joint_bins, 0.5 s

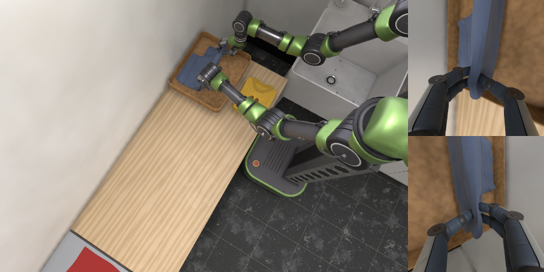R joints -1 20 70 9 -96 -6, 654 -165 128, 55 21 -81, 83 0 56, 4, tips 0 -10 143, 12 11 145, -12 11 144. L joints -15 24 64 10 -91 8, 655 34 128, 55 -21 -81, -83 1 -56, 4, tips 0 9 142, 12 -11 145, -12 -12 145. Torso joints 788. Base. Camera 347 544 1373, 12 -20 -97, -87 -50 0

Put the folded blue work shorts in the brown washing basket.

128 122 122 129 126 128 0 128 128 128 128 128 128 128 128 128 127 122 123 133 125 129 0 128 128 128 128 128 128 128 128 128 128 128 128 128
